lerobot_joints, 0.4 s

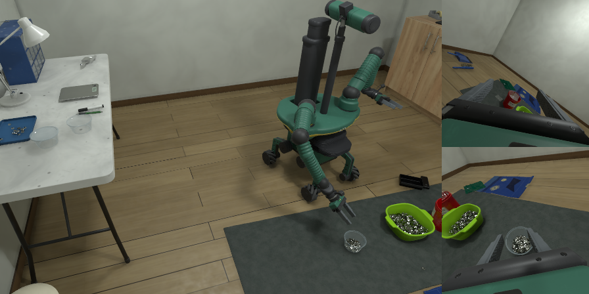R joints 52 88 33 93 130 21 -27, 607 -271 208, 72 30 -63, 38 -92 0, 60. L joints 101 41 -7 131 78 90 26, 223 510 532, 99 8 -11, 11 -94 32, 110. Torso joints 149. Base. Camera 1292 -1529 1626, -70 40 -59, 50 86 0
{"right_j1.pos": 52.1, "right_j2.pos": 87.5, "right_j3.pos": 33.3, "right_j4.pos": 93.3, "right_j5.pos": 129.6, "right_j6.pos": 21.3, "right_j7.pos": -26.7, "right_grip.pos": 55, "left_j1.pos": 101.3, "left_j2.pos": 40.5, "left_j3.pos": -7.3, "left_j4.pos": 131.3, "left_j5.pos": 77.5, "left_j6.pos": 90.2, "left_j7.pos": 26.2, "left_grip.pos": 100, "t1.pos": 148.5, "forward.pos": 0.0, "left.pos": 0.0, "turn_left.pos": 0.0}

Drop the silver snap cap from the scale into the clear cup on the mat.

{"done": true}
